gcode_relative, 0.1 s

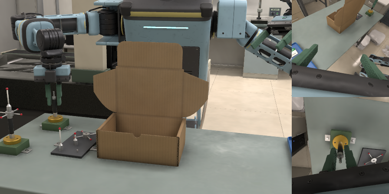R 460 -341 94, 0 0 -100, -23 97 0, 21. L 356 346 289, 45 -64 -63, -86 -50 -10, 110. Base. Camera 1568 142 452, -95 -15 -28, -16 99 1

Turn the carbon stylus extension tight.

T1 G91 G1 X0.0 Y0.0 Z0.0 A0.0 B0.1 C0.4 S20.9
